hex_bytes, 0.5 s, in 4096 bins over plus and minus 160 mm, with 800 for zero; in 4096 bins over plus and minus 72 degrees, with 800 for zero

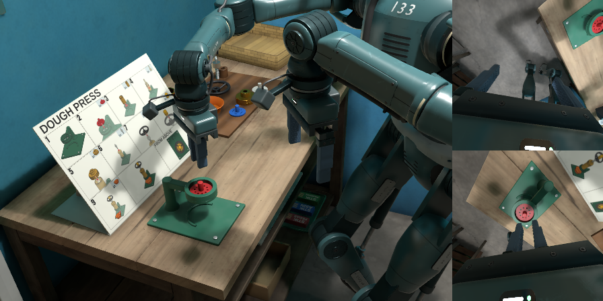R -103 609 877, -1 100 0, -48 -1 88, 20. L 99 492 700, 0 100 0, -27 0 96, 110. Base. Camera 767, -4 56 83, 100 8 0

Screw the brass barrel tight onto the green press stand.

631A3861F8067F9A30795800800800800800800000800800800
